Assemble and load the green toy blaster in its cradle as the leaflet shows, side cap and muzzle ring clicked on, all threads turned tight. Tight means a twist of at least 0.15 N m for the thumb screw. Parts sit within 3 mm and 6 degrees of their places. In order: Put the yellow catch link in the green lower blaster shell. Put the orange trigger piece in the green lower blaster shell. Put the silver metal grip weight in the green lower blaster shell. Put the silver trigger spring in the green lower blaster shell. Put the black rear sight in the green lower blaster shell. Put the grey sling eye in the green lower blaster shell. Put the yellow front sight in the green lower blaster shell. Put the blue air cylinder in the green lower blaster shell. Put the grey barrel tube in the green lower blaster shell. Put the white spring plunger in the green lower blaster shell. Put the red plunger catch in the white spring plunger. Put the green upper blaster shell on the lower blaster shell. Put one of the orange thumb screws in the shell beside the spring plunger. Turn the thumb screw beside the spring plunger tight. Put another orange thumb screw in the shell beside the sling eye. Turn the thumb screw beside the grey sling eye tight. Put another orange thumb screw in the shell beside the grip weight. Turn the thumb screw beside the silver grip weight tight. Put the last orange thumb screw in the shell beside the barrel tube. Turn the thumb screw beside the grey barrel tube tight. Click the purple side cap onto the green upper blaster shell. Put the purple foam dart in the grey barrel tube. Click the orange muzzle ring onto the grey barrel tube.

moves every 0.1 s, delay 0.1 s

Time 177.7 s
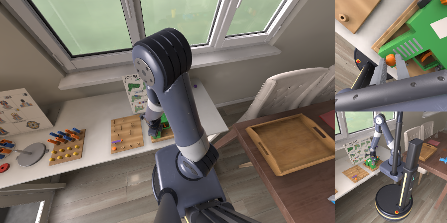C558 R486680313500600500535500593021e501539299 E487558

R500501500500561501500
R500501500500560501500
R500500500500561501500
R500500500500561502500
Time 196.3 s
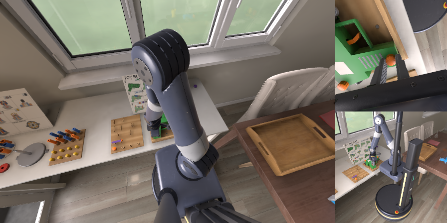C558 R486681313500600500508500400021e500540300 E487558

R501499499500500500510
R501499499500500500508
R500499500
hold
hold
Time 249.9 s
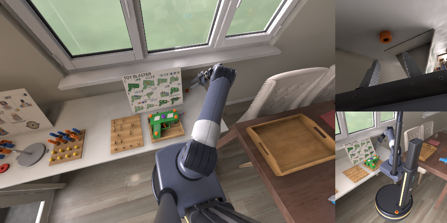C558 R554682422429570507491501400050e568601349 E487558

R499527500499502500500
R500515499
hold
hold
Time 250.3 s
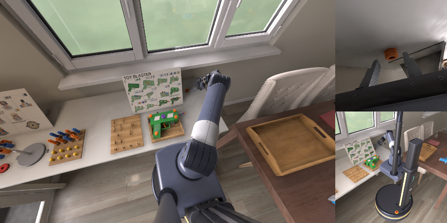C558 R554692422429570507489499401050e568607350 E487558

hold
hold
hold
R499499499
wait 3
R489502500
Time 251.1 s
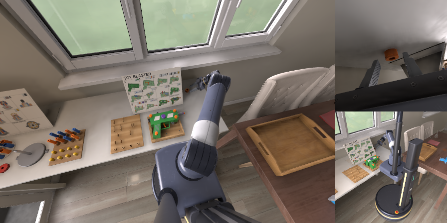C558 R554692422429570507489500401050e568607350 E487558

R480505501
R483510501
R491514500
R497510499
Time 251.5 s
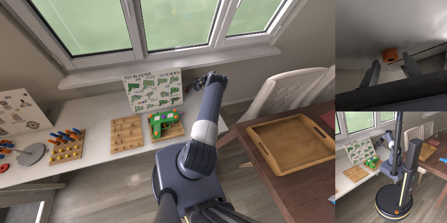C558 R548696423429570507489499401050e565607351 E487558

hold
hold
hold
R500499499501500500473
hold
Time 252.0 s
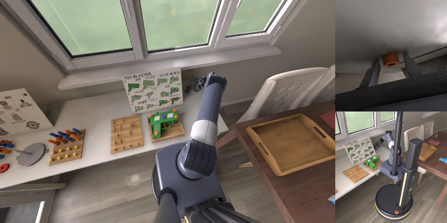C558 R547697423429570507489500401050e565609352 E487558

hold
hold
hold
hold
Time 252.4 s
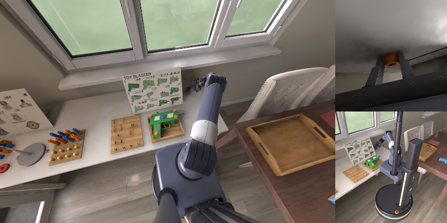C558 R547697423429570508489500401033e565608352 E487558

R500497499
R500489499
R500479499501498500500
R500465499507492499500
R500456498514485498500
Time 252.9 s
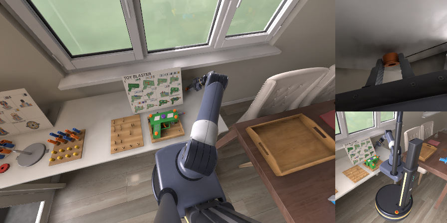C558 R548693423429570508490501400033e565605351 E487558

R501453491521477498500
R502459481526471498500
R504476471528468498500
R505490464530464497500
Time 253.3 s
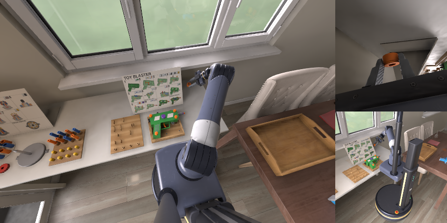C558 R548675419429570506521530407033e564589347 E487558

R505498461530463498500
R505499459530462499500
R505500458530462499500
R503500458530461500500
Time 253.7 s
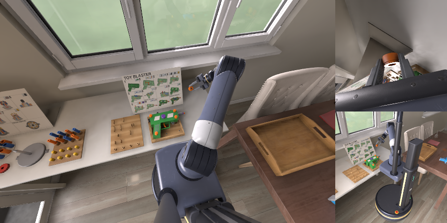C558 R550672403429571501562562453033e566577341 E487558

R499500459530462501500
R495500459530462502500
R491499460530462503500
R489499461530462503500
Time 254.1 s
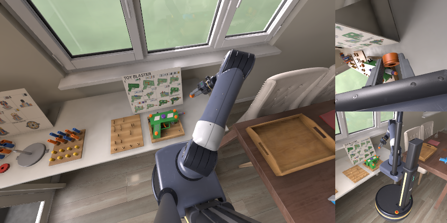C558 R550672385430571494568569523033e566569336 E487558

R489500466530463504500
R490500470531463506500
R491499473530463507500
R492499474531463506500
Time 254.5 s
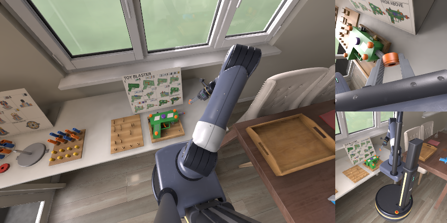C558 R545672369430571487527542586033e565561331 E487558

R492502476530465506500
R493505478527468506500
R495511486516480504500
R498515494
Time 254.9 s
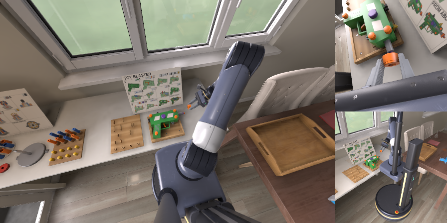C558 R542673360431571483483506598033e564559330 E487558

R500512498
hold
hold
hold
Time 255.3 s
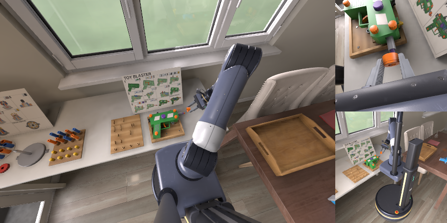C558 R542678358432571482477502597033e565562332 E487558

R498507500501500499500
R497515500501499499500
R497519500
R497520501501499499500
R494517499502500497500
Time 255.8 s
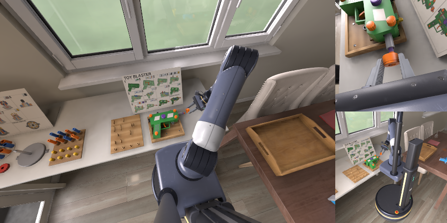C558 R541683359432571482476501597033e565565334 E487558

R491512498502500496500
R489506497
R488502496
R491499497501500498500
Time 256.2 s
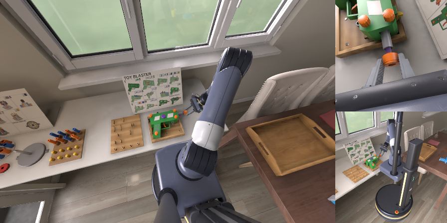C558 R537689358435574483475500597033e563568337 E487558

R494498498501500496500
R497497499502500494500
R499497500502500492500
R499496499502500492500
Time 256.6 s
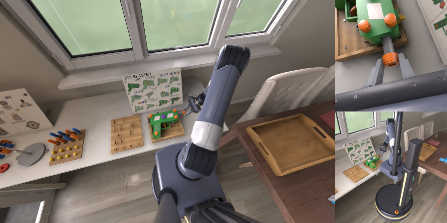C558 R534689357439578485475500597033e559564336 E487558

R499497499502500493500
R499498499501500495500
R498499499
R498500499
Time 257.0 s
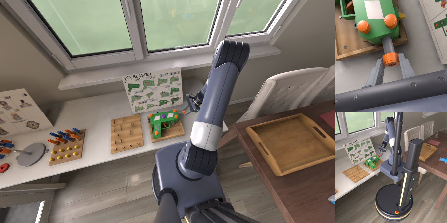C558 R534688357448584486475500597033e555560334 E487558

R498501499
R499502499500500501500
R499503499500500502500
R499503499499500503500
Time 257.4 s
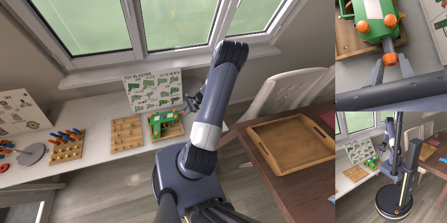C558 R533688357448584486475500597033e555560334 E487558

R499503499499500504500
R498503499499500505500
R498502498499500505500
R497501498499500505500
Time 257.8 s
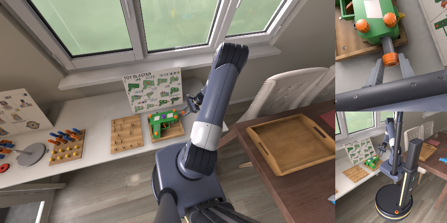C558 R533689357443581486475500597033e557563336 E487558

R496500498498500506500
R497499499498500506500
R498498499499500506500
R498498499499500505500
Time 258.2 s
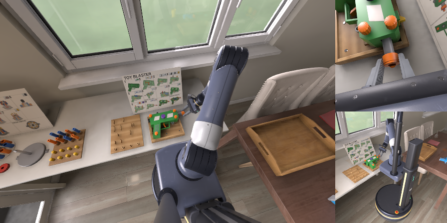C558 R532689357437576484475500597033e559566337 E487558

R498499499499500505500
hold
hold
hold
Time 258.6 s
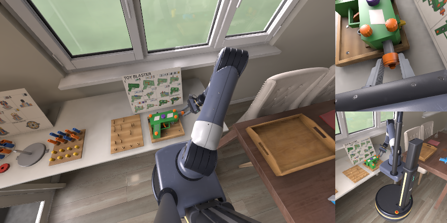C558 R531689357432571483475500597033e561568338 E487558

R496499498
R493499498
R491499497
R492500498
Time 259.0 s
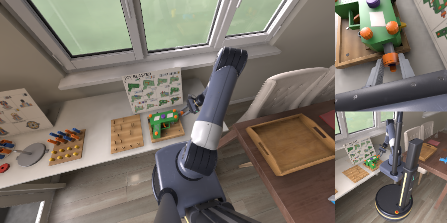C558 R529689356432571483475500597033e560568338 E487558

R494500498
hold
hold
R498500498
R501500499
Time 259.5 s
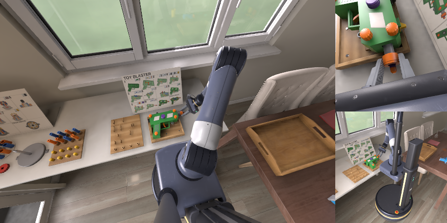C558 R529689356433572483475500597033e559567338 E487558

R503500499
R505500500
R505499501
hold
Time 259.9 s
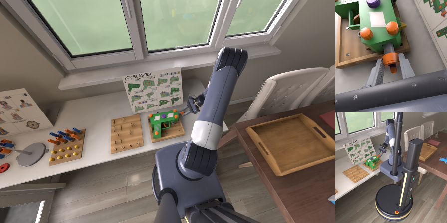C558 R530689356432571483475500597033e560568338 E487558

R502499500500500500500
hold
R501499500
R500499500
R498499499
hold
